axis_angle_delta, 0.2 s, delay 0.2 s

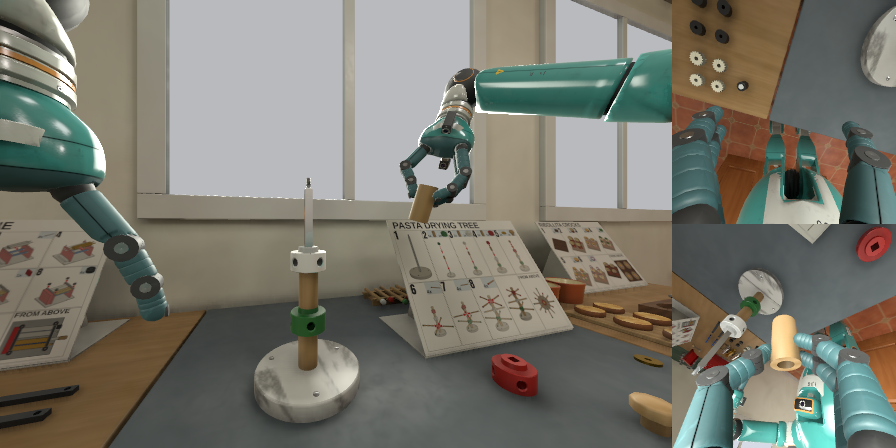R 433 -367 308, 0 48 -88, -81 -51 -28, 21, tips 0 -19 144, 12 18 146, -12 20 146. L 418 64 192, 0 0 -100, 0 -100 0, 126, tips 0 75 145, 12 -74 147, -12 -74 147. Base. Head -31 0. Camera 186 -46 256, 86 -51 0, -51 -86 0

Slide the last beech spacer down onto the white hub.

right position: 5.2 8.5 5.7; rotation: 0.07 0.35 -0.93 20.6; gripper: 0.7; thumb: 0.0 2.1 -0.9; index: 0.0 -1.5 -0.6; middle: 0.0 -1.9 -0.7
left position: 0.0 0.0 0.0
base: 0.0 0.0 0.0
